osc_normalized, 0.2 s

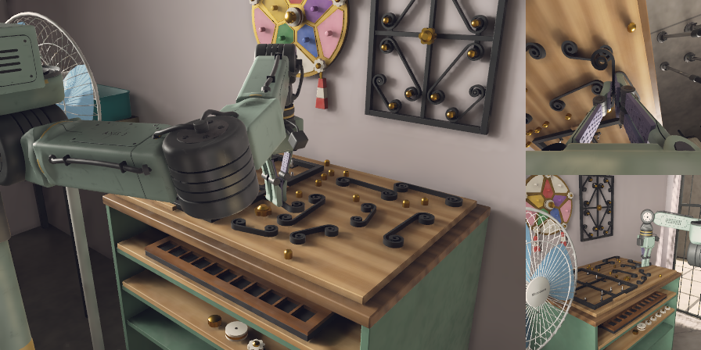R 595 -189 99, 0 0 -100, -94 33 0, 3. Base. Camera -83 -759 477, 70 62 -36, 66 -75 -2

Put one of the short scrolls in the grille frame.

[-0.011, 0.230, -0.003, -0.003, 0.004, 0.453, 1.00, 0.000, 0.000, 0.000]
